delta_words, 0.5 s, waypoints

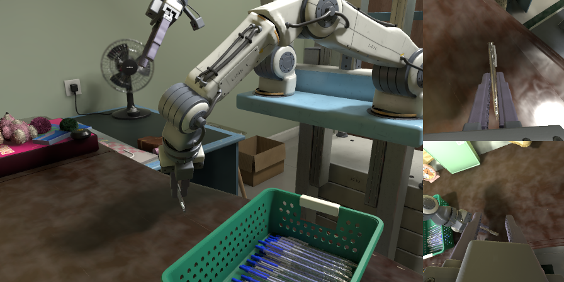R -143 76 777, -33 76 -57, -51 37 78, 40. L -77 346 666, -12 87 48, 97 0 25, 10. Camera 387, -1 33 94, 100 2 0

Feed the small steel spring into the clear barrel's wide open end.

R right 0 tipaway 0 L right 2 down 26 near 1 tipnear 3 cw 2 close 3
